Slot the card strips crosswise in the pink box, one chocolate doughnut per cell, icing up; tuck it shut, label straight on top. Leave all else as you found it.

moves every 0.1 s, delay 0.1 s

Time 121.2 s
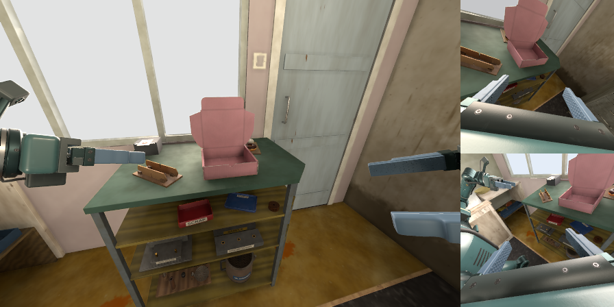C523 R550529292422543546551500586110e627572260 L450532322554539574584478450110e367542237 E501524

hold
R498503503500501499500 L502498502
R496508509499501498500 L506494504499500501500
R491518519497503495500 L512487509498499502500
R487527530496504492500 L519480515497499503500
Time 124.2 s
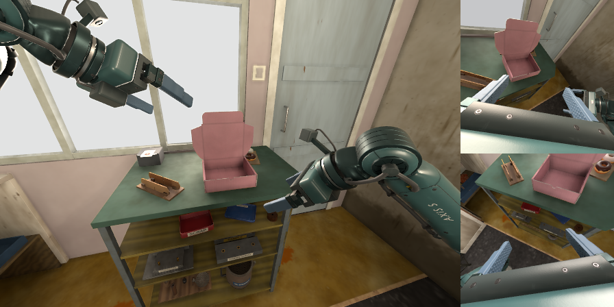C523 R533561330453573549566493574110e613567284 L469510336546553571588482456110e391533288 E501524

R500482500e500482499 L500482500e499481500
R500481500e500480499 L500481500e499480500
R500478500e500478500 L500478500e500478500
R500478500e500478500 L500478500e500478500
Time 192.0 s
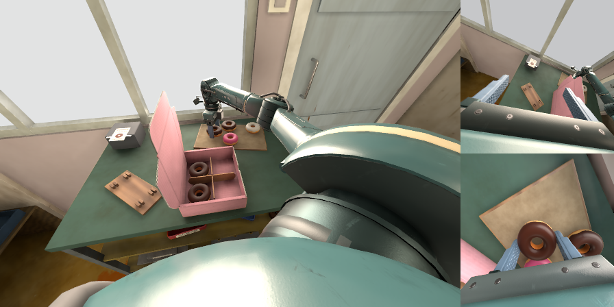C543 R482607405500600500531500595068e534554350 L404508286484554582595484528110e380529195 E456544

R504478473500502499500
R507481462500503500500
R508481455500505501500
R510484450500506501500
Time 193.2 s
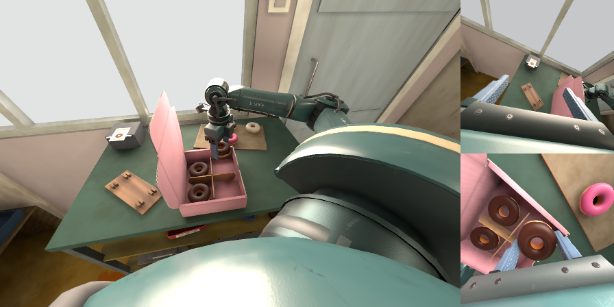C543 R493597355500600501546499589068e567553346 L404508286484554582595484528110e380529195 E456544

hold
hold
hold
R501506498
R501513496
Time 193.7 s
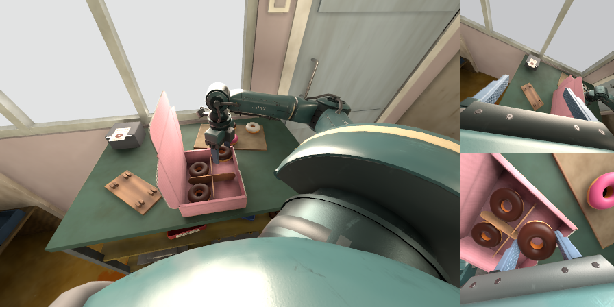C543 R493597353500600500547500588068e567554346 L404508286484554582595484528110e380529195 E456544

R501523496
R501529497
R501531499
R500528500e500504499
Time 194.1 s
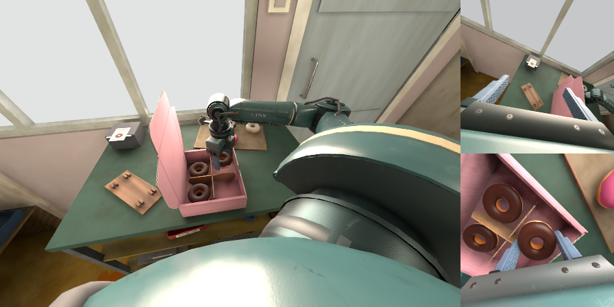C543 R494607351500600500547500588068e568556344 L404508286484554582595484528110e380529195 E456544

R500520500
R500513500500500500512
R500507499
hold
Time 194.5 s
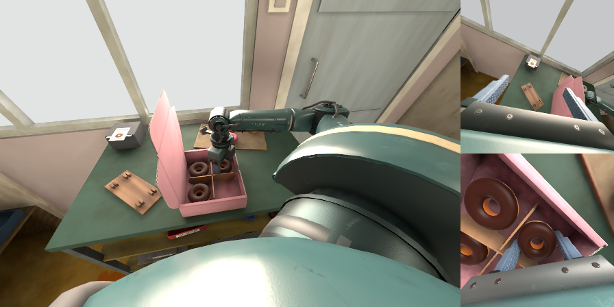C543 R494615352500600500547500588077e568557344 L404507286484554582595484528110e380529195 E456544

hold
hold
hold
R500492500
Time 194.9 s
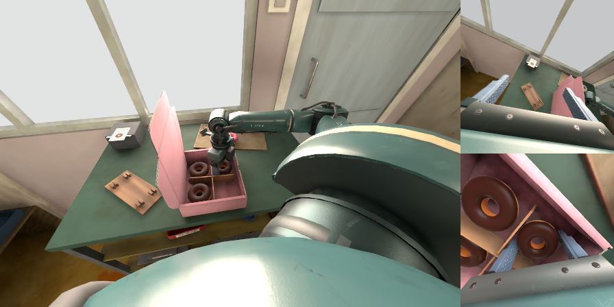C543 R494615351500600500547500588080e568557344 L404507286484554582595484528110e380529195 E456544

R500482501
R500469501
R501461501
R502461507
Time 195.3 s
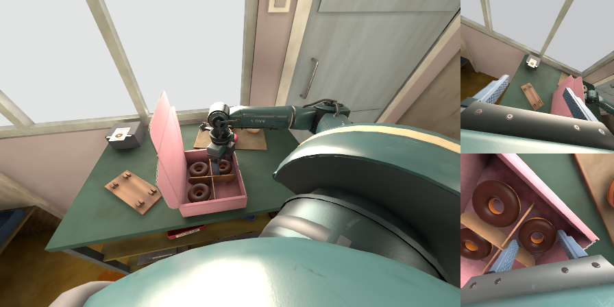C543 R494606352500600500547500589080e568554345 L404507286484554582595484528110e380529195 E456544

R504468515500499501500
R509476528499497503500
R513481539498496504500
R515485545498495504500
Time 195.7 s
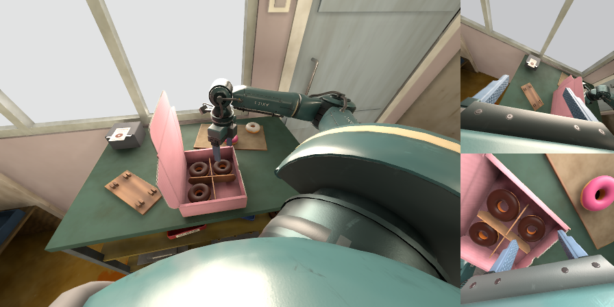C543 R497594360497600499544502590080e571550345 L404507286484554582595484528110e380529195 E456544

R514486545499495504500
R511490535500496504500
R507493523
R504497511500499501500
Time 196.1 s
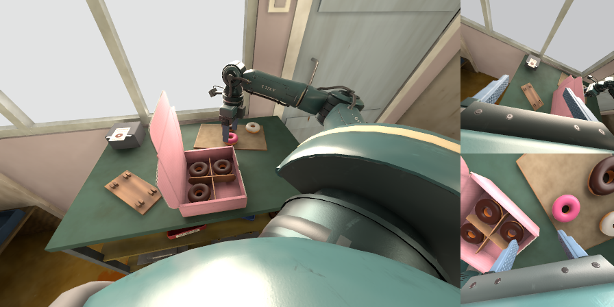C543 R502588376491600497538506592080e572548344 L404507286484554582595484528110e380529195 E456544

hold
hold
hold
R500500500
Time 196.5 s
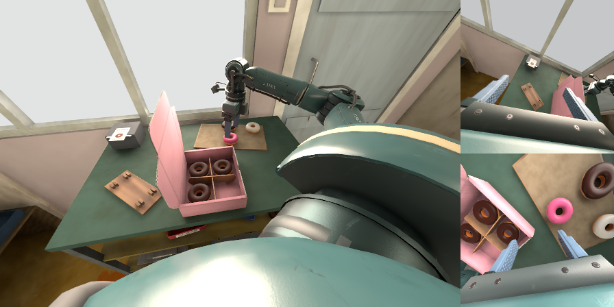C543 R502588378491600497538506592080e572548345 L404507286484554582595484528110e380529195 E456544

B500500501
B498496511
B495488528
B493481543
B492480546
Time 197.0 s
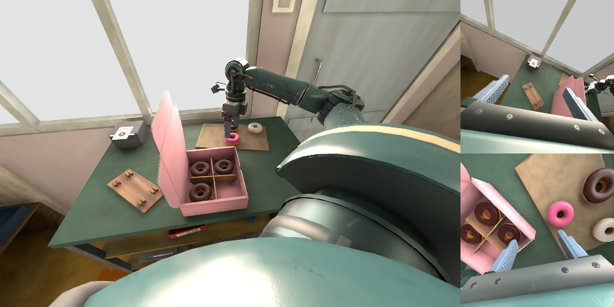C543 R502588378491600497538506592080e571548346 L404508286484554582595484528110e382529194 E457544

B494484536
B497492518
hold
hold
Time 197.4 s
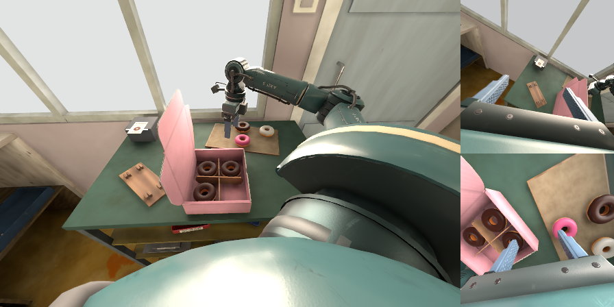C543 R502588378491600497538506592080e571548344 L404507285484554582595485528110e380529195 E456544

hold
hold
hold
R500501507501499500512
